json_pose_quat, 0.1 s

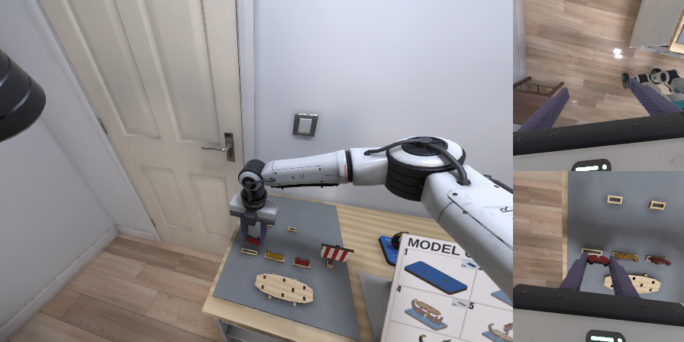R 494 -39 91, 0 0 -100, -37 -93 0, 45. L 329 502 368, 0 0 -100, 0 -100 0, 128. Base. Camera 158 -9 592, 82 -9 -57, -11 -99 0
{"right": {"position": [0.494, -0.039, 0.091], "rotation": [0.002, -0.982, 0.191, -0.001], "gripper": 0.045}, "left": {"position": [0.329, 0.502, 0.368], "rotation": [0.000, 1.000, 0.000, 0.000], "gripper": 0.128}, "base": [0.000, 0.000, 0.000]}

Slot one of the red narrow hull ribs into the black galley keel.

{"right": {"position": [0.488, -0.083, 0.112], "rotation": [-0.001, -0.971, 0.240, 0.002], "gripper": 0.033}, "left": {"position": [0.329, 0.501, 0.368]}}
